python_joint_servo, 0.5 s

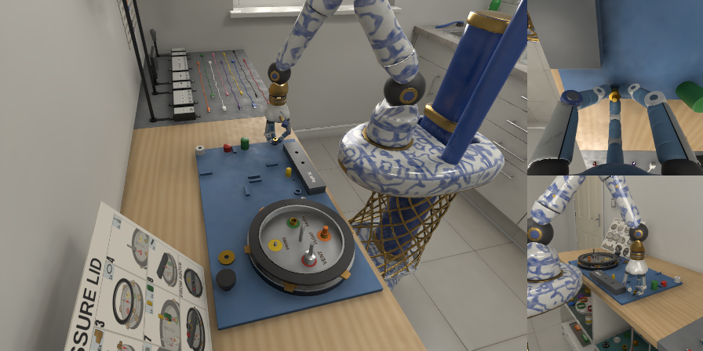R joints 21 31 -10 123 12 27 -12, 388 -188 33, 0 0 -100, 88 -48 0, 14, tips 0 -15 147, 12 7 147, -13 7 146. Torso joints 525. Base. Camera 675 701 639, -20 -74 -64, -97 25 3
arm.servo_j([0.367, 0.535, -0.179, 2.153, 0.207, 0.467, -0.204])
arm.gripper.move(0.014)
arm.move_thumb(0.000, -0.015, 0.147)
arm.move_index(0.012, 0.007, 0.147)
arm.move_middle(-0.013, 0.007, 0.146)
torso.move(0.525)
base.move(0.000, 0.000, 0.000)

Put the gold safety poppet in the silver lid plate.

arm.servo_j([0.356, 0.496, -0.193, 2.150, 0.192, 0.509, -0.193])
arm.gripper.move(0.000)
arm.move_thumb(0.000, -0.012, 0.145)
arm.move_index(0.005, 0.003, 0.144)
arm.move_middle(-0.008, 0.005, 0.144)
